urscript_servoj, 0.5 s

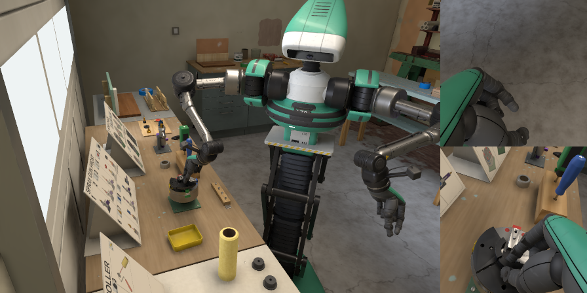R joints 91 71 -122 120 -115 102 26, 307 -403 138, 27 -28 -92, -80 -59 -6, 0, tips 16 37 125, 16 57 126, 7 46 63, -10 43 56, -22 42 51. L joints 96 53 -105 101 76 -105 -159, 461 326 243, 44 17 -88, 77 -57 28, 13, tips 15 -27 124, 15 -66 125, 7 -44 74, -10 -40 66, -22 -39 60. Torso joints 415. Base. Camera 1266 99 832, -84 -31 -45, -36 93 3
servoj([1.5820, 1.2330, -2.1232, 2.0858, -2.0029, 1.7756, 0.4485]) # right
rq_move(255) # right
set_thumb([0.016, 0.037, 0.125]) # right
set_index([0.016, 0.057, 0.126]) # right
set_middle([0.007, 0.046, 0.063]) # right
set_ring([-0.010, 0.043, 0.056]) # right
set_little([-0.022, 0.042, 0.051]) # right
servoj([1.6681, 0.9332, -1.8288, 1.7699, 1.3327, -1.8284, -2.7697]) # left
rq_move(221) # left
set_thumb([0.015, -0.027, 0.124]) # left
set_index([0.015, -0.066, 0.125]) # left
set_middle([0.007, -0.044, 0.074]) # left
set_ring([-0.010, -0.040, 0.066]) # left
set_little([-0.022, -0.039, 0.060]) # left
set_torso([0.415])
set_base([0.000, 0.000, 0.0000])

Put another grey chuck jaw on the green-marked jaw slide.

servoj([1.5717, 1.2197, -2.1485, 2.0911, -2.0520, 1.7973, 0.3996]) # right
set_thumb([0.019, 0.050, 0.120]) # right
set_index([0.018, 0.045, 0.121]) # right
set_middle([0.007, 0.045, 0.063]) # right
servoj([1.6682, 0.9343, -1.8288, 1.7714, 1.3326, -1.8285, -2.7691]) # left
set_middle([0.006, -0.043, 0.073]) # left
set_ring([-0.010, -0.040, 0.065]) # left
